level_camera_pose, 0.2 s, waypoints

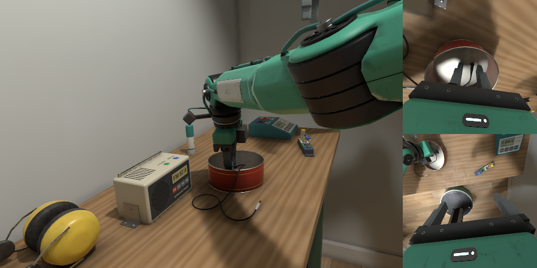R 279 -64 793, 0 100 0, 47 0 88, 110. L 57 292 705, 6 98 17, 32 -18 93, 30. Camera 325, -2 27 96, 100 7 0
R570484448500600500547500588110 L514573426506598517532482593030

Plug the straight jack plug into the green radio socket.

L514567426508599515526483595030
